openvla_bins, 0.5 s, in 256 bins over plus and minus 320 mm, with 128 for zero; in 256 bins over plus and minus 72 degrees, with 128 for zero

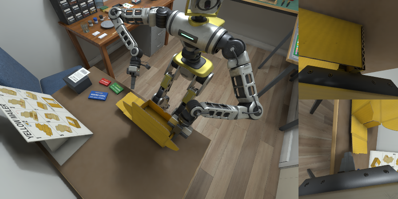R -103 -76 824, -13 99 11, -11 9 -99, 0. L 100 201 671, -47 78 42, 76 59 -26, 9. Base. Camera 691, 1 -56 -83

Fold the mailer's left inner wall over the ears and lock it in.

128 133 136 128 127 128 1 128 128 128 128 128 128 0 128 128 128
